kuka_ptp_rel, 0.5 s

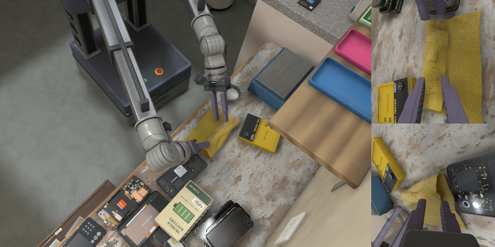R joints 19 212 223 43 -103 8, 840 -278 808, 0 70 -71, -37 -66 -65, 22. L joints -24 122 131 0 -46 127, 801 -159 806, 64 -28 -72, -77 -33 -55, 24. Torso joints 489. Camera 1074 -638 1740, -31 35 -88, 65 76 7

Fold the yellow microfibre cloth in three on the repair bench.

R: PTP_REL {A1 0.12, A2 0.5, A3 0.3, A4 1.21, A5 0.16, A6 19.02}
L: PTP_REL {A1 5.74, A2 5.4, A3 5.4, A4 23.17, A5 -4.41, A6 -14.51}
